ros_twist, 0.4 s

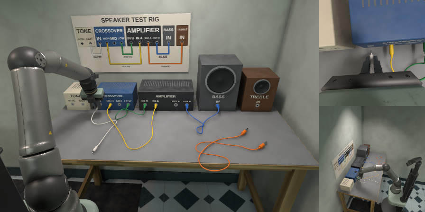R 639 35 850, 34 0 -94, -2 -100 0, 11. Base. Camera -379 -356 1431, 87 5 -49, 4 -100 -3

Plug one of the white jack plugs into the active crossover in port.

twist: {linear: {x: 0.034, y: -0.001, z: 0.000}, angular: {x: 0.00, y: 0.00, z: 0.00}}
gripper: {position: 0.000}
cmd_vel: {linear: {x: 0.000, y: 0.000}, angular: {z: 0.000}}
